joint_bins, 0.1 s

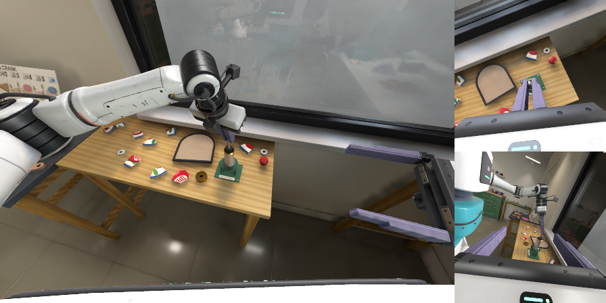R joints -24 31 48 123 -50 89 -71, 299 -263 1065, 34 94 -7, 93 -33 19, 128. L joints 84 19 -78 100 -112 85 50, 510 -16 981, 36 -20 -91, -49 -87 0, 10. Torso joints 361. Base. Camera 148 -2 1327, 66 -2 -75, -2 -100 0

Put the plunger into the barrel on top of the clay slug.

128 128 128 128 128 128 128 255 125 128 126 128 125 126 129 0 128 128 128 128
